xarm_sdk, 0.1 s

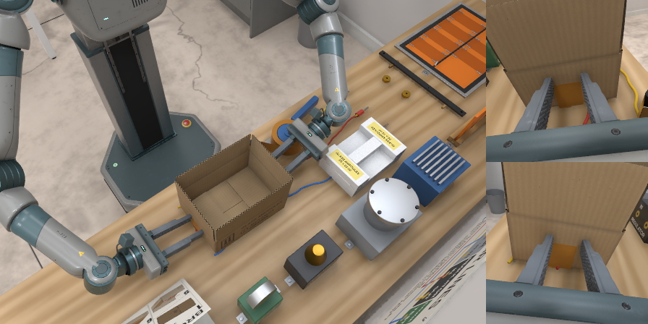R 620 -164 74, -1 94 -33, 100 1 0, 44. L 619 113 72, 1 -94 -33, -100 -1 0, 44. Base. Camera 981 -294 1053, -39 32 -87, 61 79 2
right.set_servo_cartesian([620.3, -163.6, 73.6, 179.5, -70.5, 90.9])
right.set_gripper_position(292)
left.set_servo_cartesian([618.8, 113.2, 72.1, -179.6, -70.6, -89.6])
left.set_gripper_position(291)
base.move(0.0, 0.0, 0.0)

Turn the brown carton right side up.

right.set_servo_cartesian([619.4, -160.6, 76.3, 179.7, -70.9, 90.6])
left.set_servo_cartesian([616.7, 110.4, 75.9, -180.0, -70.9, -89.5])
base.move(0.1, -0.1, 0.0)
